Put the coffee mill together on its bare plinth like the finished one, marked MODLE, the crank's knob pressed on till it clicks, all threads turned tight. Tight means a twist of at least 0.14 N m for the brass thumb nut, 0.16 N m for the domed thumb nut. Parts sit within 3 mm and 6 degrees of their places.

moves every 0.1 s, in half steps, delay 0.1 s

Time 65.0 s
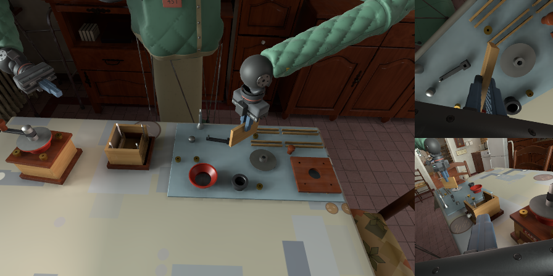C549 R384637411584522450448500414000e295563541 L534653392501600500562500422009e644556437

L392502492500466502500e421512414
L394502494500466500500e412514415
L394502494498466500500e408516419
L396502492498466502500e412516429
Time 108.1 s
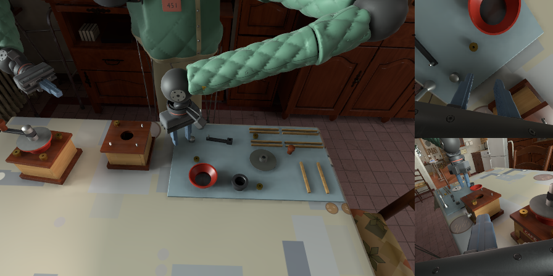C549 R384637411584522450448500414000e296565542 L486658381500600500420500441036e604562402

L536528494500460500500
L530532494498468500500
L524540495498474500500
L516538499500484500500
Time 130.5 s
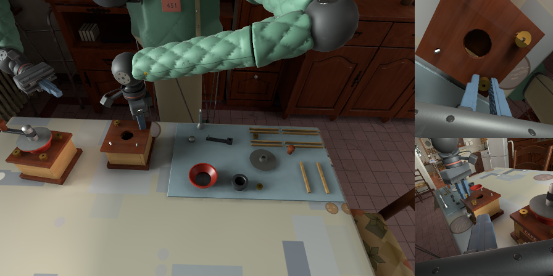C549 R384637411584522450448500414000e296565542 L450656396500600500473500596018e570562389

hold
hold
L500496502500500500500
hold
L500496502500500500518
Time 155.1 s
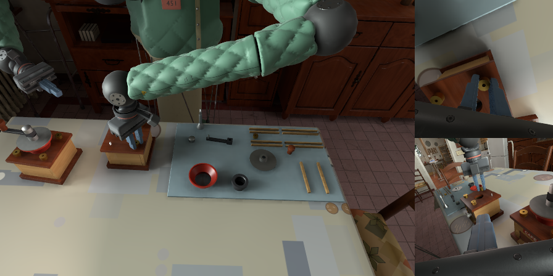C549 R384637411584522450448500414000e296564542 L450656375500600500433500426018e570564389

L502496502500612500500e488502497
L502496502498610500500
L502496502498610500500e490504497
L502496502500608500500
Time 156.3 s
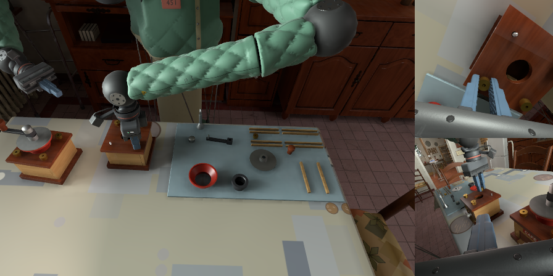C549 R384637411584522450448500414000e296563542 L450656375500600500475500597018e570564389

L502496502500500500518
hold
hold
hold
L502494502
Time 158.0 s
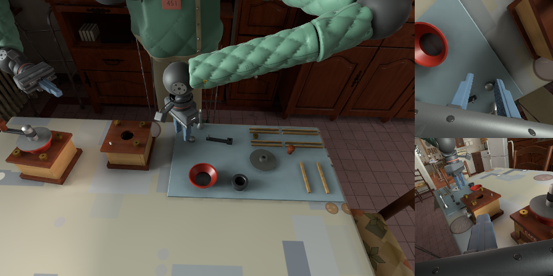C549 R384636411584522450448500414000e296564542 L488656387500600499433500574036e604560403

L602520534502464498500e583516557
L600520531502464498500e583512561
L598522531500464500500e581514566
L600520531500464500500e578512572
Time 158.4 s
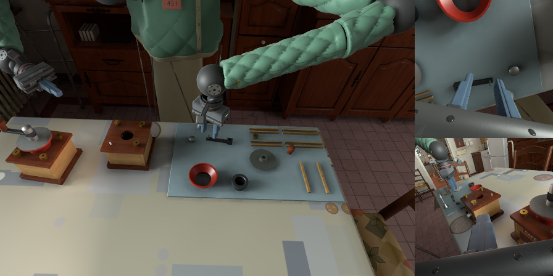C549 R384637411584522450448500414000e296564542 L510661394500600500415500553036e624563416

L602522534500464500500
L602520534500462500500
L598520533500464498500
L596520531500466498500
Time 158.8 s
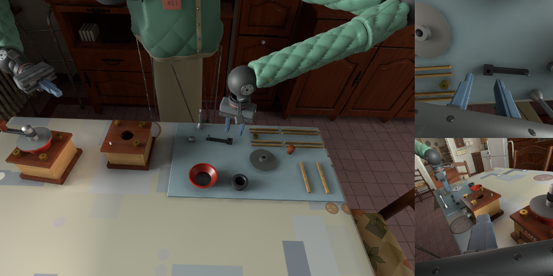C549 R384636412584522450448500414000e296564542 L532666400499600500404499527036e642566434

L585518529500470500500e552508579
L571514524500474500500
L549508517500482500500
L531504512500490500500
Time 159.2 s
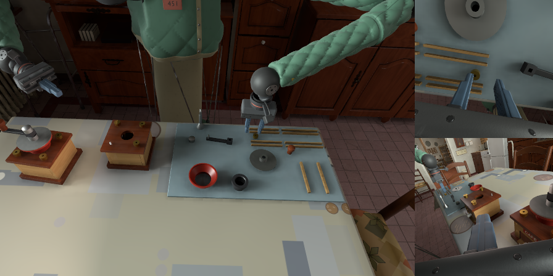C549 R384636412583522450448500414000e296564542 L549670406500600500400500506036e655568453

L516502505500494498500
hold
L500498502500500500500
hold
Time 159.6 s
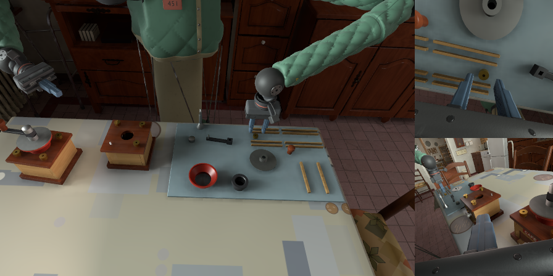C549 R384637411584522450448500414000e296564542 L552671407500600500400500502036e657569457

L502500502
L504516500
L504532500
L502536502
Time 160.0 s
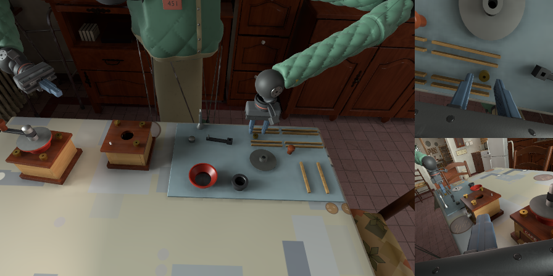C549 R384637412584522450448500414000e296564542 L552674407500600500400500502036e657570457

L500528502
L500516502
hold
hold
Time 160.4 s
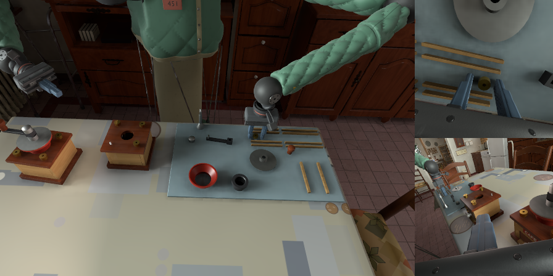C549 R384637411584522450448500414000e296564542 L552679406500600500400500502036e657574456

L502498502500500500473
L502498502
hold
hold
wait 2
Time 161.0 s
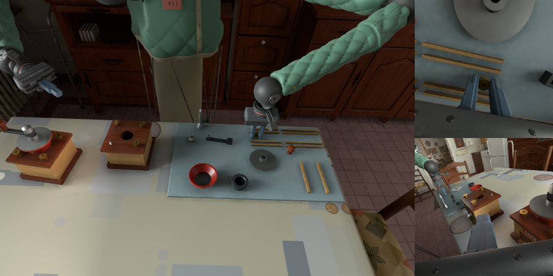C549 R384637411584522450448500414000e296564542 L552679406500600500400500502018e657574456

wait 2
L498478502500496500500
L492458500500492500500
L480454497500482500500e491478483
L470460494500470500500e485484473
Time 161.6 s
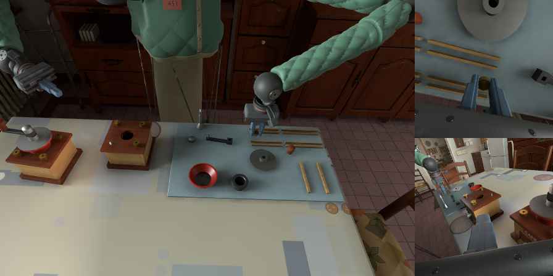C549 R384637411584522450448500414000e296564542 L551673406500600500400500497018e657572456

L458466492500458500500e480494463
L451474489500448500500e474502455
L441478485500438500500e461506440
L431480484500428500500e456514434
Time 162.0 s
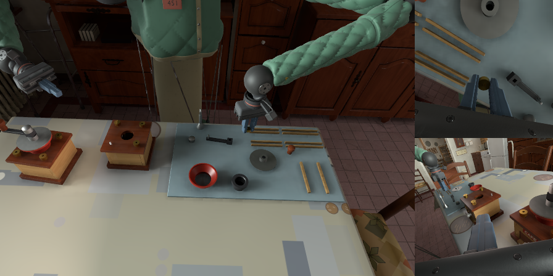C549 R384637411584522450448500414000e295564542 L541667404500600500407500463018e652570448

L427480484500424500500e452512431
L425482484500422502500e448518433
L423480484498422502500e445516435
L425482484498422500500e443514435
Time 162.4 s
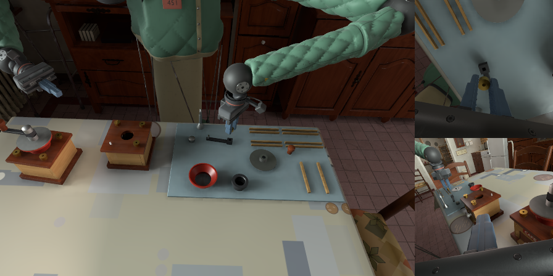C549 R384637411584522450448500414000e296564542 L524663400500600500442500419018e642572434

L425478482500422500500e441512437
L425480482500422502500e437516441
L423480484500420500500e435518440
L425480484500422500500e435518444
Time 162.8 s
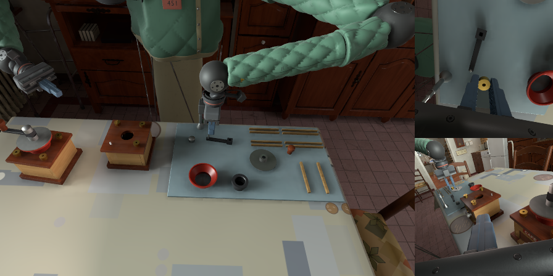C549 R384637411584522450448500414000e296564542 L507659395500600500498500400018e629575420

L425480484500422500500e431514446
L425480484498422502500e431512450
L427482484498422502500e430516454
L427480484500422502500e428512456
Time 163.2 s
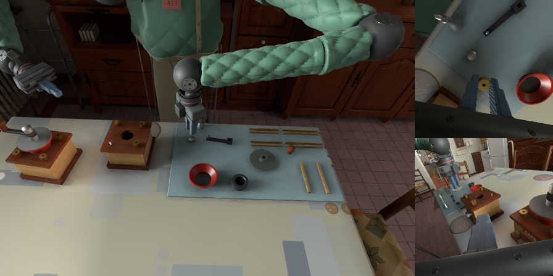C549 R384637411584522450448500414000e296564542 L490656391500600500554500416018e615578409

L423478484500420500500
L425480484500422500500
L425480482500422502500
L427480482498422502500e428506466
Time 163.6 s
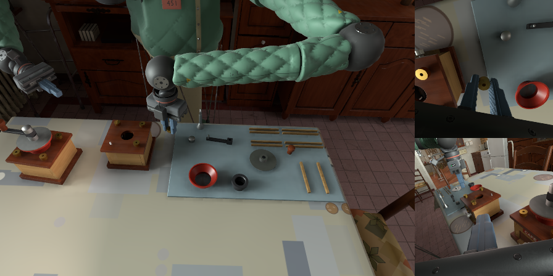C549 R384637411584522450448500414000e296564542 L473652387500600500592500461018e599580399

L425480484498422500500
L423478484500420500500
L423480484500422502500
L425480484500422500500e419502474
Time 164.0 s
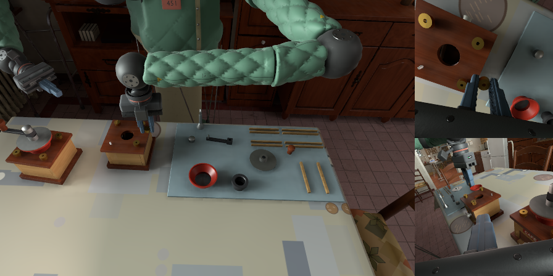C549 R384637411584522450448500414000e296564542 L456648383500600500598500520018e583582393

L425480482500420500500
L425478482498422502500
L431480486498428502500
L439486489498436500500
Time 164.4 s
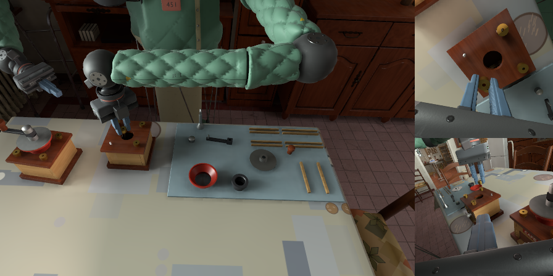C549 R384637411584522450448500414000e296564542 L439644378500600500570500571018e567582388

L454496490500452500500
L464506492500462500500
L480516497498476500500
L490518499498486502500
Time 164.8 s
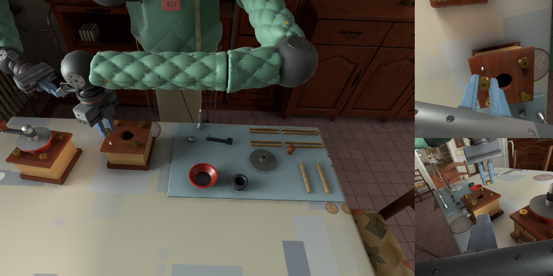C549 R384637411584522450448500414000e296564542 L429644376500600500542499591018e556584386

L496510502
L500502502
Le492498500
hold
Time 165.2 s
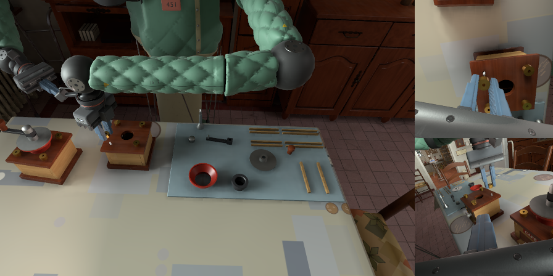C549 R384637411584522450448500414000e296564542 L428647376499600500538500592018e555586386

hold
hold
hold
L504508502
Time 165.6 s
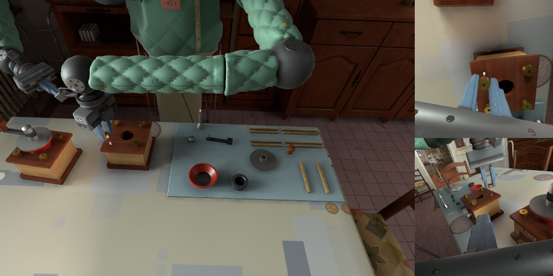C549 R384637411584522450448500414000e296564542 L428647376499600500538500592018e555586386

L504518502
L504524502
L504524502
L502522504
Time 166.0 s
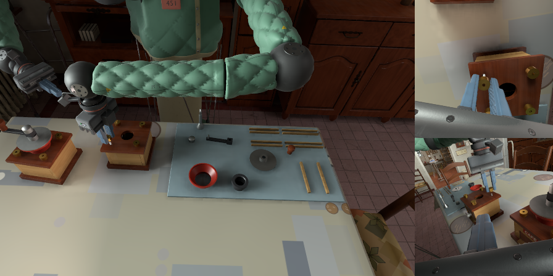C549 R384637411584522450448500414000e296564542 L429652376500600500538500592018e555588386

L500518504
L500508502
L502500502
hold
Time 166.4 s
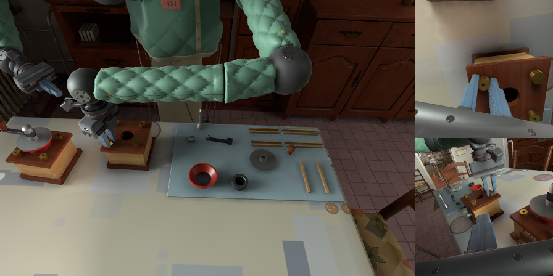C549 R384637411584522450448500414000e296564542 L429655376500600500538500592018e555590386

hold
L502498502500544500500e490490497
L502498502498590500500
L502498502498606500500
L502498502500606500500e490486497
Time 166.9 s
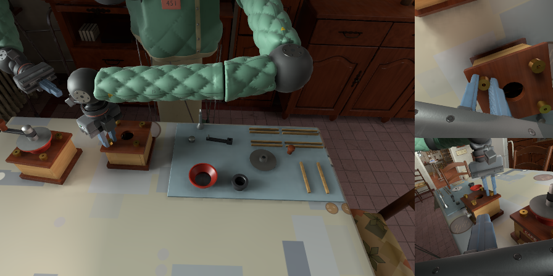C549 R384637411584522450448500414000e296564542 L429655376500600500566500575018e555588386

L502498502500606500500
L502498502498606500500
L502498502498606500500e490488497
L502498502500608500500
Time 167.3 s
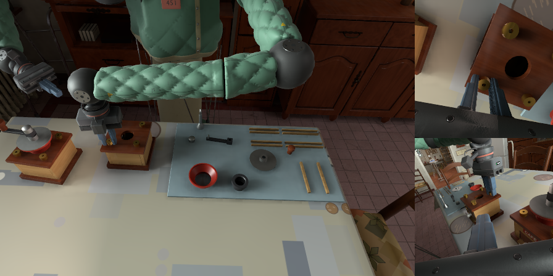C549 R384637411584522450448500414000e296564542 L429655376499600500600501504018e554585386

L502498502500606500500
L502498502498604500500e488484497
L502498502498608500500
L502498502500606500500
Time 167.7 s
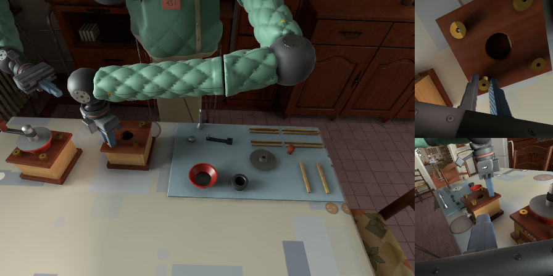C549 R384637411584522450448500414000e296564542 L429655376500600500572500431018e554582385

L502498502500608500500
L502498502498606500500e486488497
L502498502498606500500
L502498502498608500500
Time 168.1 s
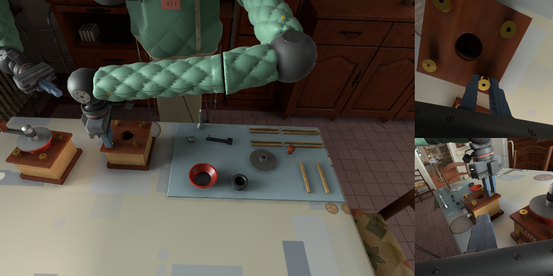C549 R384637411584522450448500414000e296564542 L429655376500600500500500400018e554579385

L502498502500608500500e490494499
L502498502500606500500
L500498502498606500500
L500498502498606500500
